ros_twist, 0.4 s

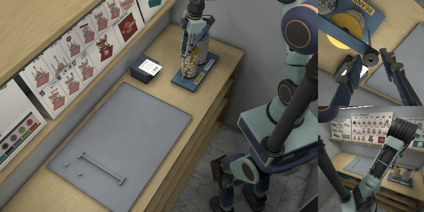R 498 224 255, 0 13 -99, -100 6 0, 40. Base. Camera -438 731 1252, 55 -22 -81, -37 -93 0

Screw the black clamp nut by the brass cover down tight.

twist: {linear: {x: -0.001, y: 0.007, z: 0.000}, angular: {x: -0.28, y: 0.00, z: 0.00}}
gripper: {position: 0.040}
cmd_vel: {linear: {x: 0.000, y: 0.000}, angular: {z: 0.000}}
